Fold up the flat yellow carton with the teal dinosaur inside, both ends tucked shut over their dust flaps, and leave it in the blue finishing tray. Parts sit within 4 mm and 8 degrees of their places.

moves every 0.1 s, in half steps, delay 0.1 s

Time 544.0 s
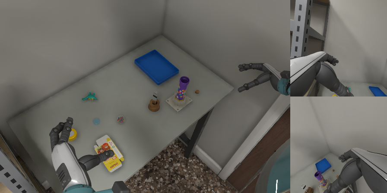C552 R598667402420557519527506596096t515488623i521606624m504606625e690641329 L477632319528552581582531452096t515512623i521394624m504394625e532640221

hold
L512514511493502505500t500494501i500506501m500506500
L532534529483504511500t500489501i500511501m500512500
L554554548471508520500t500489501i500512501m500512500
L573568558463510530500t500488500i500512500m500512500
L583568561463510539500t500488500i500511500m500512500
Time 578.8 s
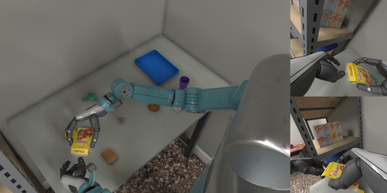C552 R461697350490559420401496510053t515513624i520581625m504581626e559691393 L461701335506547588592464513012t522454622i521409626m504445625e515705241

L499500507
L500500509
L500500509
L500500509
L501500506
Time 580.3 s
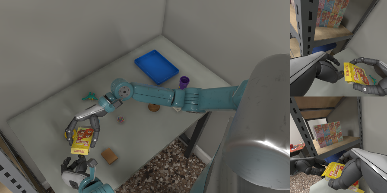C552 R461697350490559420401496510053t515513624i520581625m504581626e559691393 L461701338506546589592463512012t523454621i521409626m504445625e515705244

L498502480507500501500t500500501
L499500487504500500500
L500498496
hold
hold
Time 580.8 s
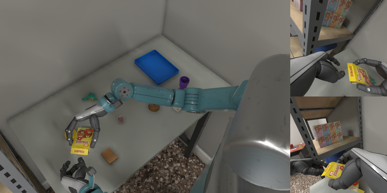C552 R461697350490559420401496510053t515513624i520581625m504581626e559691393 L461701335507543590592462511012t523454622i521409626m504445625e517706240

hold
Rt502518497i501488498m500495499 L514488488524500498500
Rt503528494i500481497m500492498 L527474478544500496500
Rt503529494m500491499 L523466483539500497500
Rt503530493i500479496m500490498 L508464498524500498500
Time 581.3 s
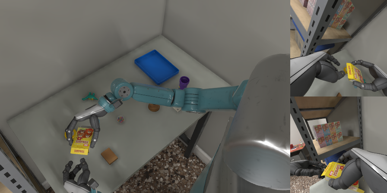C552 R461696350490559420401496510052t515514624i521580625m504581625e559691393 L464697332507525597591460504012t523454622i521409626m504445625e523707235

L500468509513500499500
L501472511511500499500e492498507
L501478511e491498509
L501486513
L501496515
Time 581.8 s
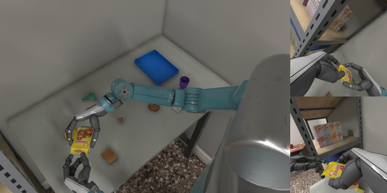C552 R461696350490559420401496510051t515514624i522580625m504581626e559691393 L465689334507514599591459499012t523454622i521409626m504445625e524707235

L502502512
L500506509
L499506507
L499506507
L498506505
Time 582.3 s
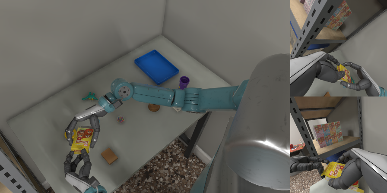C552 R461697350490559420401496510051t515514624i522580625m504581626e559691393 L465690337508514599591458499012t523454622i521409626m504445625e524708238

L497508504
L498508501
L498506501
L498506501
L498506501
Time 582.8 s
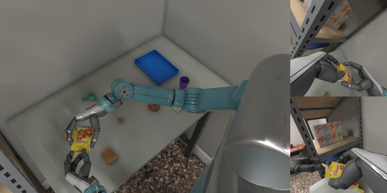C552 R461697350490559420401496510051t515514624i522580625m504581626e559691393 L465692338507514599591459499012t523454622i521409626m504445625e524708239

hold
hold
L500500500
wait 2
Rt504530493i500512500m500490500
Ri500515499
Ri499515499
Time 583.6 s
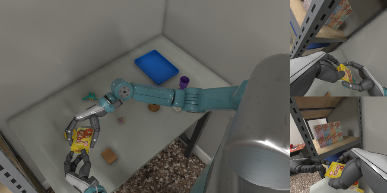C552 R461697350490559420401496510052t516515624i522582625m504582626e559691393 L464692338507514599591459499012t523454622i521409626m504445625e524708239

Rt499520495i500515497m501482497
Rt497516496i500508499
Ri501500501
Ri501494502
hold
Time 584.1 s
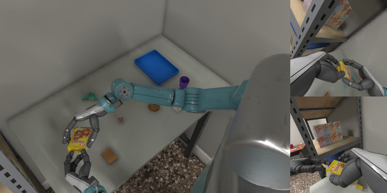C552 R461697350490559420401496510057t519523624i522602624m503588628e559691393 L464692338507514599591459499012t523454622i521409626m504445625e524708239

hold
hold
hold
L490496503494500489500
L481492503488502479500
L484494504491502484500
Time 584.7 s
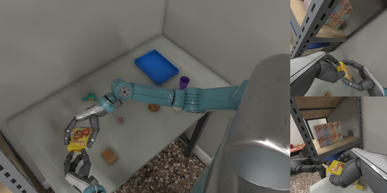C552 R461697350490559420401496510055t518523624i522597625m503588628e559691393 L464692338508515598590456500012t523454622i521409626m504445625e523708240

L496500505
L500502504
L500502504
L500502504
L502502504i500500499
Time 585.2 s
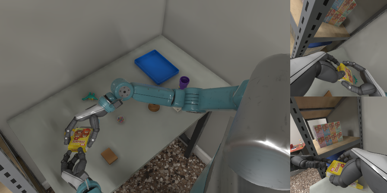C552 R461697350490559420401496510055t518523624i522597625m503588628e559691393 L462692339510519598587450501012t523454622i521409626m504445625e519707242

Lm501499500
L501502502
Lm502499500
Li500500501m501498501
hold
